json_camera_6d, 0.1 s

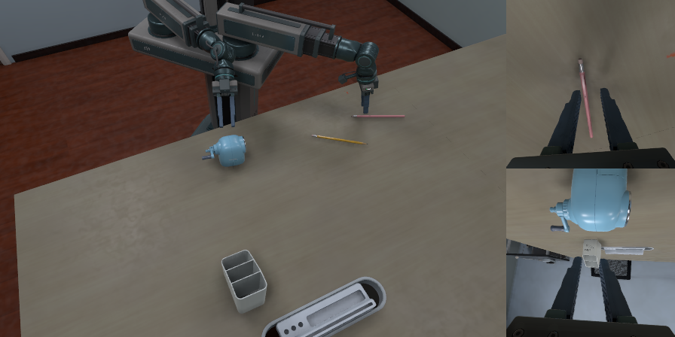R -84 -146 1088, 6 99 -11, 100 -6 4, 26. L 432 -239 1299, 23 57 79, -1 -81 59, 29. Camera 958, 0 -58 -81
{"right": {"position": [-0.084, -0.146, 1.088], "rotation": [-0.034, 0.113, 0.993, 0.997, -0.059, 0.041], "gripper": 0.026}, "left": {"position": [0.432, -0.239, 1.299], "rotation": [-0.973, 0.141, 0.181, -0.007, -0.808, 0.589], "gripper": 0.029}}

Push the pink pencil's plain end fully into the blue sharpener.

{"right": {"position": [-0.083, -0.143, 1.094], "rotation": [-0.034, 0.114, 0.993, 0.997, -0.059, 0.041], "gripper": 0.026}, "left": {"position": [0.432, -0.236, 1.305], "rotation": [-0.973, 0.142, 0.182, -0.008, -0.808, 0.588], "gripper": 0.029}}
